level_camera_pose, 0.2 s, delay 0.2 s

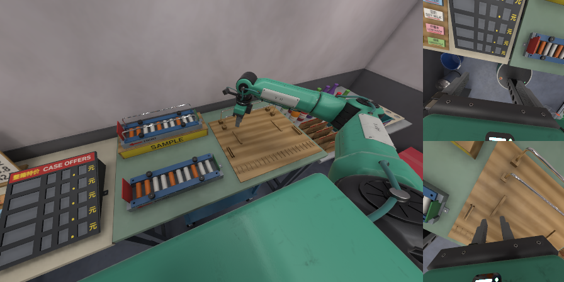R 140 493 539, -1 100 0, 42 0 91, 29. L -494 303 45, 0 100 0, 93 0 38, 110. Base. Head -22 50. Camera 1476, 0 77 64, 100 0 0
R535623385499600500542500591029 L376576261500600500593500538110 B500500500 E500500

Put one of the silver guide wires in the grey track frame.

R545623399499600500514500599029
